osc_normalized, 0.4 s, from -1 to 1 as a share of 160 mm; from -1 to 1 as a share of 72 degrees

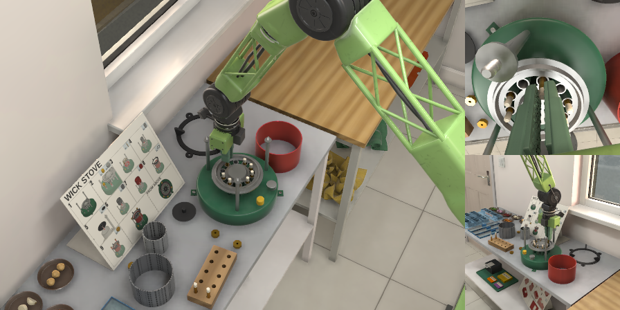R 847 -105 102, 0 0 -100, 10 -100 0, 7. Base. Camera 246 886 1445, 33 -57 -75, -86 -51 0

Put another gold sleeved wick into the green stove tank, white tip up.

[0.001, -0.001, -0.096, 0.000, 0.000, 0.000, 0.91, 0.000, 0.000, 0.000]
